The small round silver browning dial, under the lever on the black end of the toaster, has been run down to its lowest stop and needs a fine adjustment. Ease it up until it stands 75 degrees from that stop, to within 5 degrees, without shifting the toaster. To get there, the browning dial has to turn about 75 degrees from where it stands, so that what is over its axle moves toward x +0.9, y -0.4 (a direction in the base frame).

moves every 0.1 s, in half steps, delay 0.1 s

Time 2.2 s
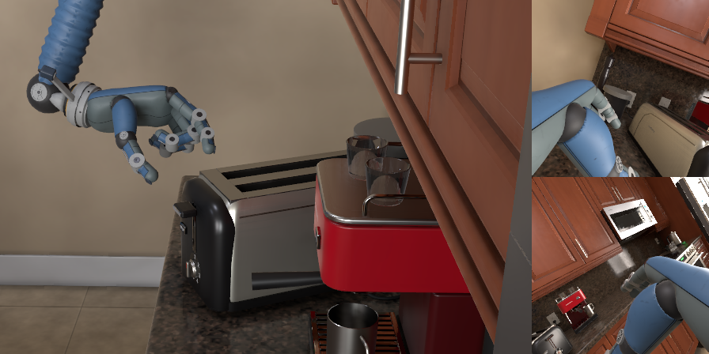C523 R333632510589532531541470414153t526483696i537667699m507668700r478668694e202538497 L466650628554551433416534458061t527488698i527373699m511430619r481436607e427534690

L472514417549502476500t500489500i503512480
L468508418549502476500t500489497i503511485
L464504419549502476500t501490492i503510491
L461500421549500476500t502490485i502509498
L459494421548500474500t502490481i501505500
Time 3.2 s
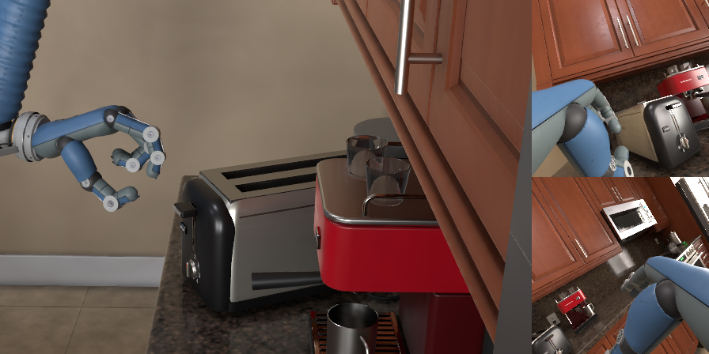C523 R333632509589532531541470414153t526483696i537667699m507668700r478668694e202538497 L454652600573562471435575495015t529455676i531398678m511430619r481436607e408537639

L459484428549500476500t500498500i500501500
L461484429549500476500
L465484428549502476500
L470484428546502475500
L474486429546502475500
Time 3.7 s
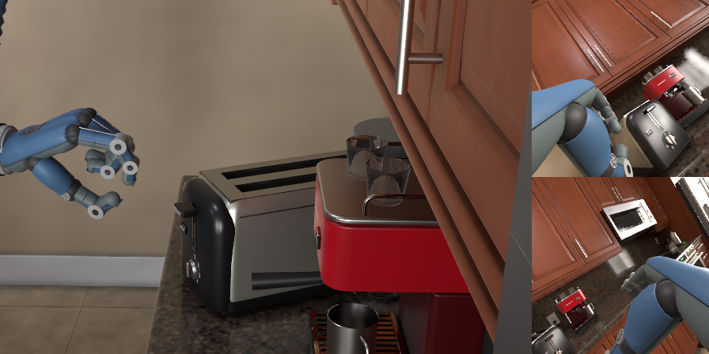C523 R333632510589532532541470414153t526483696i537667699m507668700r478668694e202538497 L448649586583555491448582522013t529452676i531398678m511430619r481436607e391537622

L479488431546502475500
L487490430549502476500
L494492430549502476500e433528450
L501496427549502476500e462534465
L508500429547502477500e482544475
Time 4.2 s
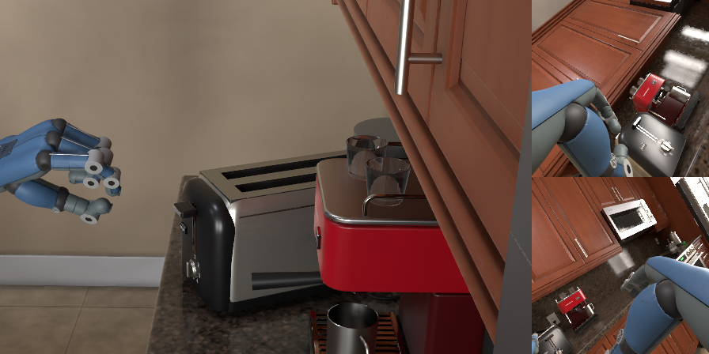C523 R333632510589532532541470414153t526483696i537667699m507668700r478668694e202538497 L445647573591541507461579548012t529452676i531398678m511430619r481436607e376540610

L518502432542502476500e503548484
L523504441539502479500e513552489
L525504451532504482500e519544495
L523504464523504487500e521538499
L516502479514504493500e515524501
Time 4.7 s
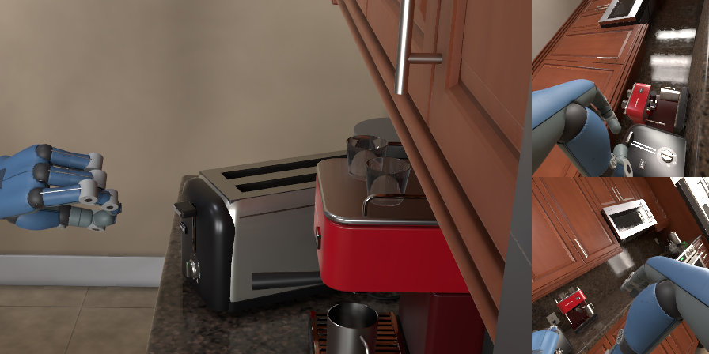C523 R333632510589532531541470414153t526483696i537667699m507668700r478668694e202538497 L449647561596524517471567569012t529452676i531398678m511430619r481436607e374548606

hold
hold
hold
hold
hold
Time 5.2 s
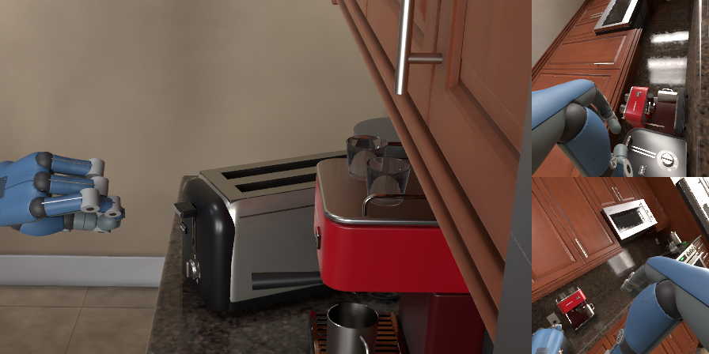C523 R333632510589532532541470414153t526483696i537667699m507668700r478668694e202538497 L450647559596521517474564572012t529452676i531398678m511430619r481436607e376550606

hold
hold
L502496506
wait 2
L500496506
hold
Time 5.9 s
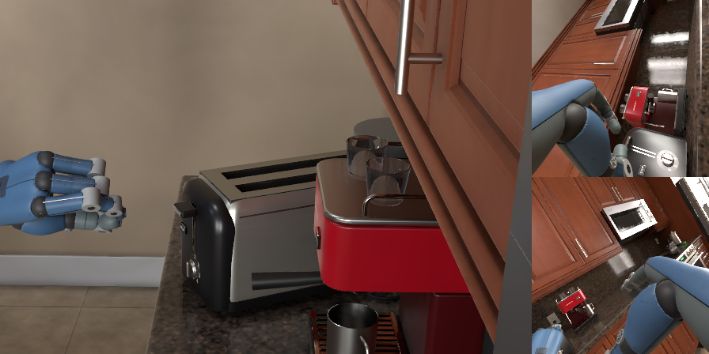C523 R333632510589532532541470414153t526483696i537667699m507668700r478668694e202538497 L450647559596521516474564572012t529452676i531398678m511430619r481436607e376550606

hold
hold
L518526496
L536554489500498500500
L555578486
L567584486500498500500
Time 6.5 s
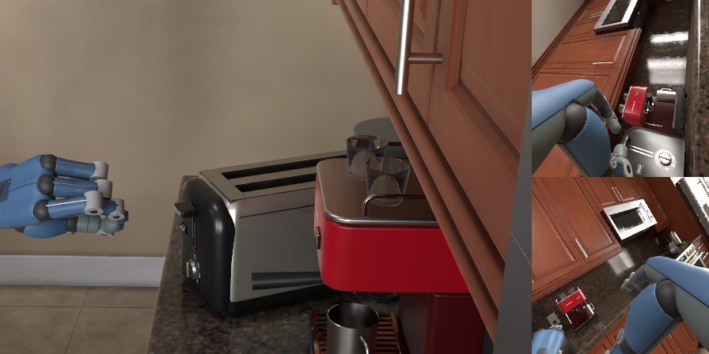C523 R332632510589532531541470414153t526483696i537667699m507668700r478668694e202538497 L452650559596521517473564572012t529452676i531398678m511430619r481436607e377553606

L573582490498498501500
L578574497
L577560506498500501500
L572544512499500503500
L561526516
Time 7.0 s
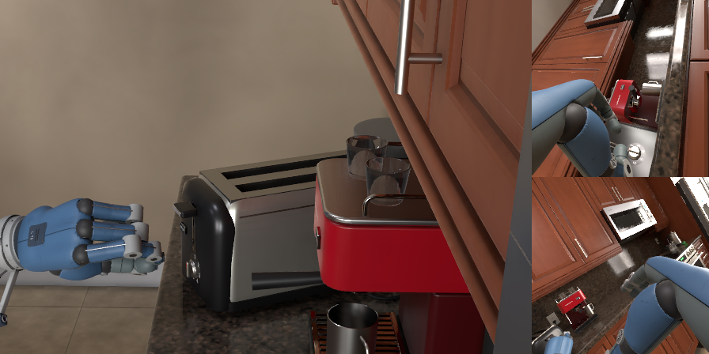C523 R333632510589532531541470414153t526483696i537667699m507668700r478668694e202538497 L466666557596520520471565571012t529452676i531398678m511430619r481436607e382570606

L549512516499500503500
L536504517
L526500514
L519498512
L514496510
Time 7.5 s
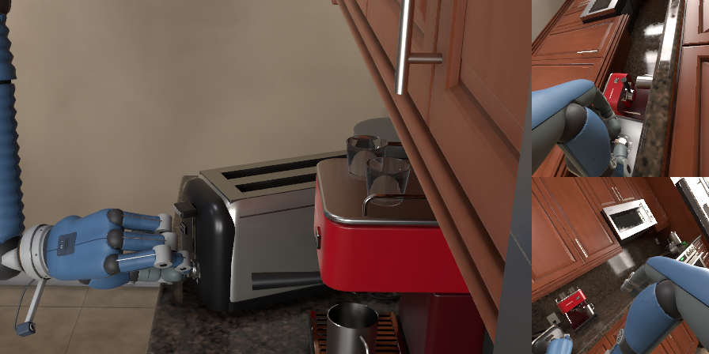C523 R333632510589532532541470414153t526483696i537667699m507668700r478668694e202538497 L475670559596521521470564571012t529452676i531398678m511430619r481436607e386574608

L509496507500500500500
hold
hold
Lt500496500i500505500
hold
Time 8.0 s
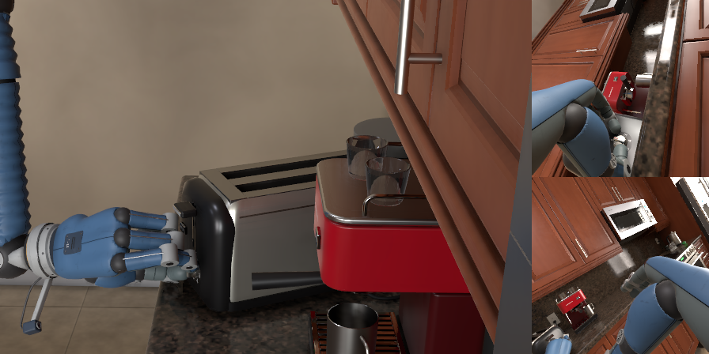C523 R333632510589532532541470414153t526483696i537667699m507668700r478668694e202538497 L477669560596521521470564571012t529452676i531398678m511430619r481436607e387574609

hold
Lt501502500i501505500
Li501505500
Lt500500499i500500499
Lt500496498i500502498m500500498r500500498
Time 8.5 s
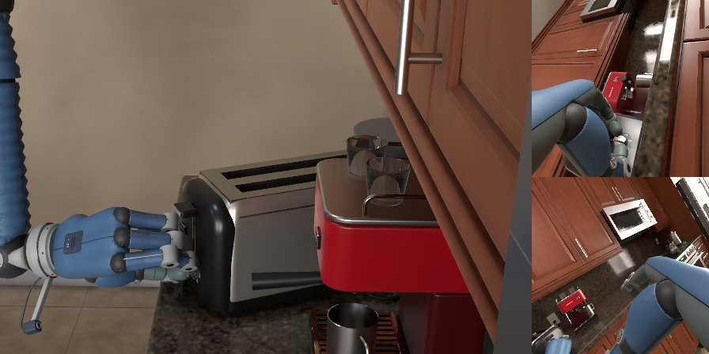C523 R333632510589532532541470414153t526483696i537667699m507668700r478668694e202538497 L477669560596521521471564571009t530452676i533405679m511430619r481436607e387574609

Lt501492497i501506496m500501495r500500495
Lt501490497i501509496
Lm500500495r500500495
Lt501490497i502510496m500500495r500500495
Lm500500495
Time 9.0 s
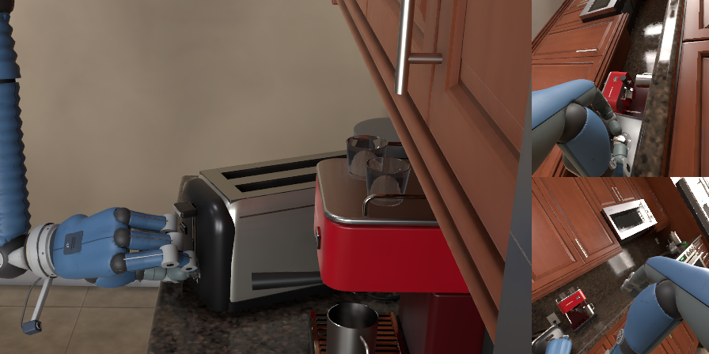C523 R333632510589532532541470414153t526483696i537667699m507668700r478668694e202538497 L477669560596521521470564571008t529451676i532404678m511430613r481436601e387574609

Lm500500495r500499496
Lm500500495r500499496
hold
L501498504m500500495r500499496
hold
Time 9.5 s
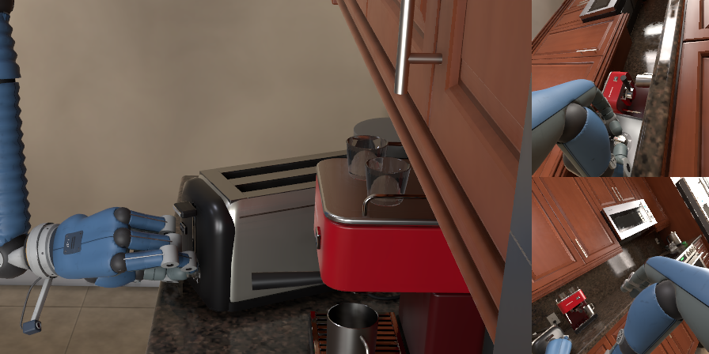C523 R333632510589532532541470414153t526483696i537667699m507668700r478668694e202538497 L477669560596521521470564571008t529451676i533404679m511430606r481434594e387574609

L501498504505500502500m500499497r500498497
L501498502513500506500m500498498r500498498
L503496501523500511500
L503496501533500516500
L502496499541500519500
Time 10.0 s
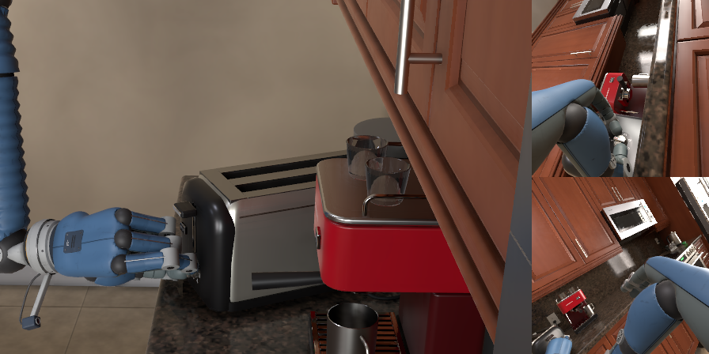C523 R333632510589532532541470414153t526483696i537667699m507668700r478668694e202538497 L477669560595522522469558575009t529451676i533404679m511428601r481432590e387572609

L502496499544500520500
L502496499546500522500
L502496499544500522500e500440513
L503496501545500524500
L503496501545500524500
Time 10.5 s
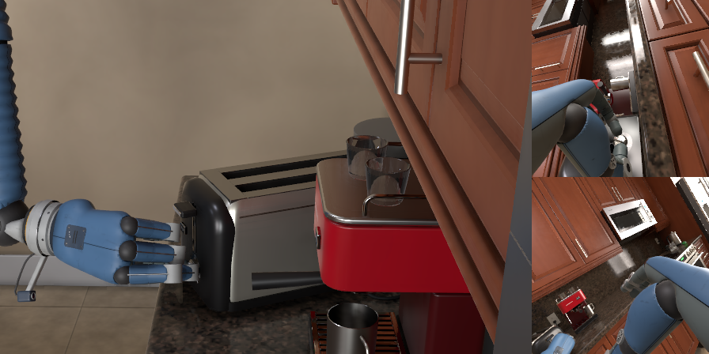C523 R333632510589532532541470414153t526483696i537667699m507668700r478668694e202538497 L477669559591527530462529588009t529451676i533404679m511428601r481432590e385559609

L503498501544502522500
L503498501544502522500
L503498501544502522500
L503498501544500522500
L503498501544500522500
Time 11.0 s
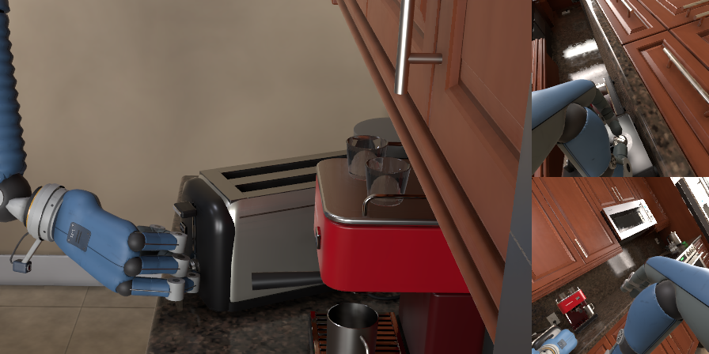C523 R333632510589532532541470414153t526483696i537667699m507668700r478668694e202538497 L477670559587528539460495592009t529451676i533404679m511428601r481432590e384550611

L503498501544502522500
L503498501544502522500
L503498501544502522500
L501498502542502523500
L501498502537502520500
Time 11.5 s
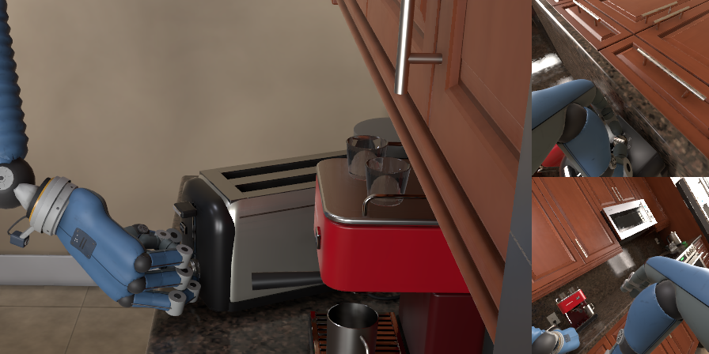C523 R333632510589532532541470414153t526483696i537667699m507668700r478668694e202538497 L477670559583526548463462585009t529451676i533404679m511428601r481432590e383547611

L501498504532502518500
L501498504526500514500
L501498504519500510500
hold
hold
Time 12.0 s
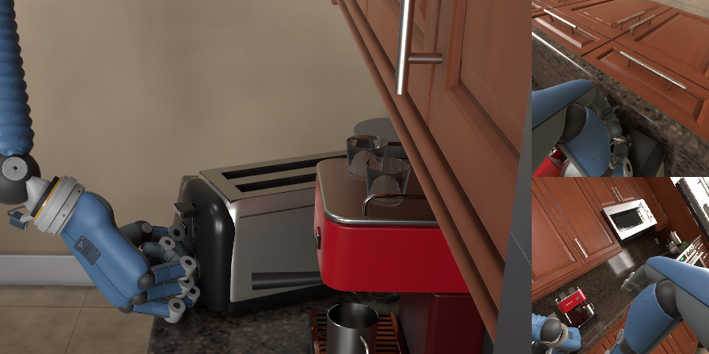C523 R333632510589532532541470414153t526483696i537667699m507668700r478668694e202538497 L477670559581525554468442575009t530450676i533404679m511428601r481432590e385549612

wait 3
Lt501492497i501507497r500499500
L498496505t500497499i500503499r500499500
Lt500501500i500499500r500501500
Lt500503500i500498500r500501500
L497496503t500504500i500496500
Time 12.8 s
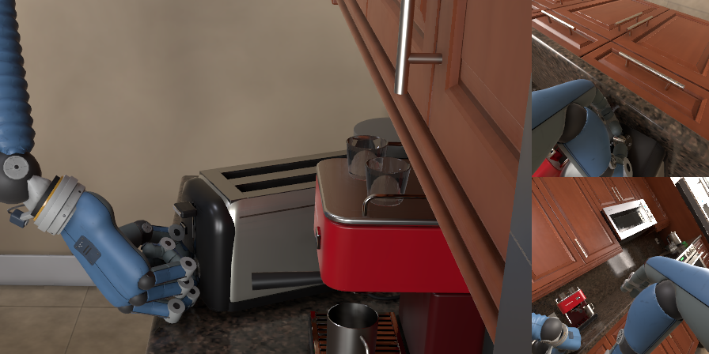C523 R333632510589532532541470414153t526483696i537667699m507668700r478668694e202538497 L477670559581525554469441574009t530451676i532403679m511428601r481432590e385549612

L494498500t500502500
L483498495i499496500m500501506r500502505
L473498491t500499500m500502511r500502508
L455494482497500499500m500503512r500502509
L440486475495500498500t500499500m500500510r500501509
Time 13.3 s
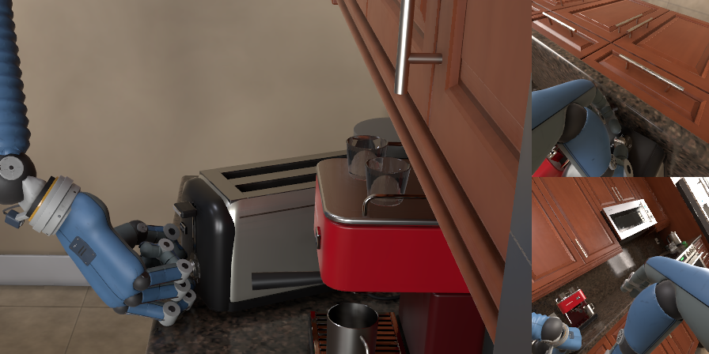C523 R333632510589532532541470414153t526483696i537667699m507668700r478668694e202538497 L475670558581525554469441574013t529453676i531398679m511430610r481434596e385549612

L423478469492500496500m500500507r500501508e480502486
L413470466492500496500m500500504e481498488
L410466464m500500503e487498494
L416460467495500498500r500500501e495498498
L428464473497498497500e497504497
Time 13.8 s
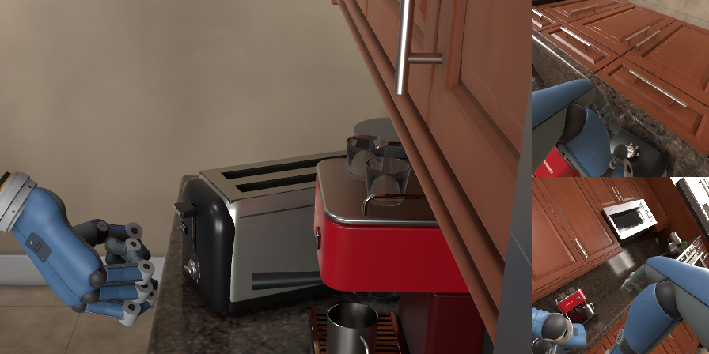C523 R333632510589532532541470414153t526483696i537667699m507668700r478668694e202538497 L460666551582526552468445577012t529452676i531397679m511431619r481435606e380545610

L443466478497498497500
L465476487
L481486494
hold
hold
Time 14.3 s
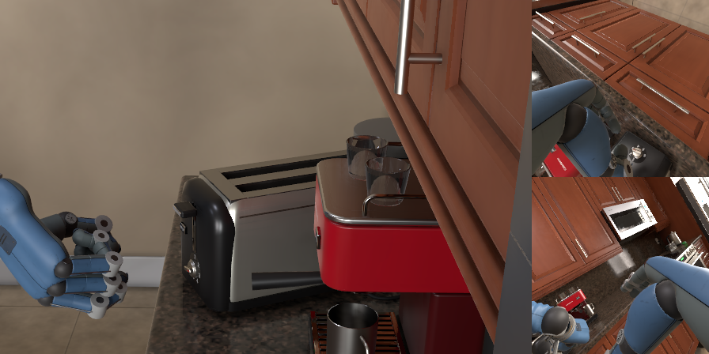C523 R333632510589532532541470414153t526483696i537667699m507668700r478668694e202538497 L451661548582526552467447578013t529452676i531397679m511430619r481435606e378542610

hold
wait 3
L499494503
hold
hold
hold
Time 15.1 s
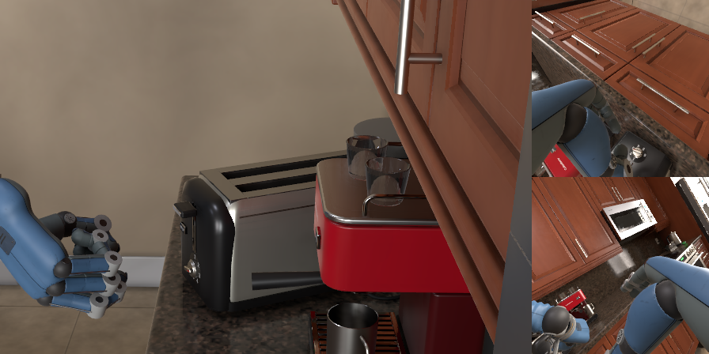C523 R333632510589532532541470414153t526483696i537667699m507668700r478668694e202538497 L451661547582526552467447578013t529452676i531397679m511430619r481435606e378543610

L499498504
hold
hold
hold
hold
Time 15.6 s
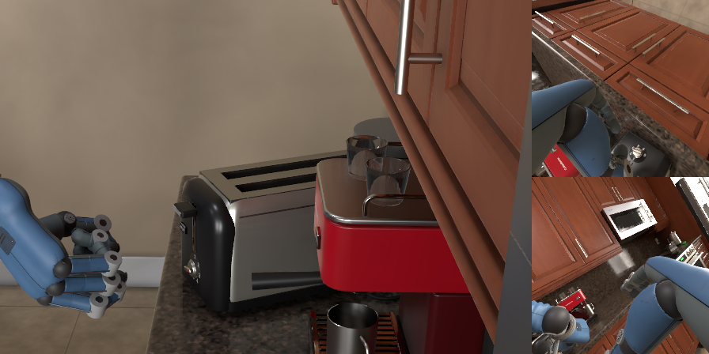C523 R333632510589532532541470414153t526483696i537667699m507668700r478668694e202538497 L451661547582526552467447578013t529452676i531397679m511430619r481435606e378542610

hold
hold
hold
hold
hold
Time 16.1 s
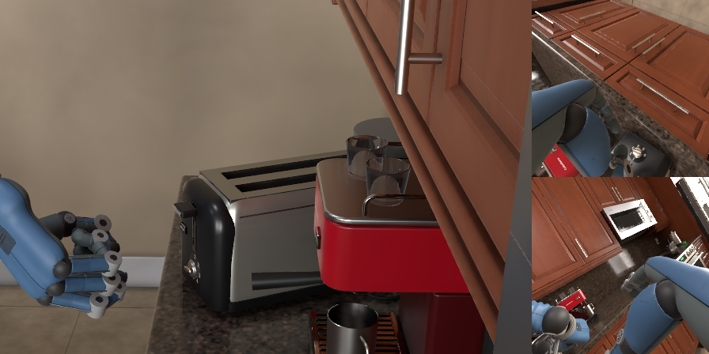C523 R333632510589532532541470414153t526483696i537667699m507668700r478668694e202538497 L451661548582526552467447578013t529452676i531397679m511430619r481435606e378542610

done
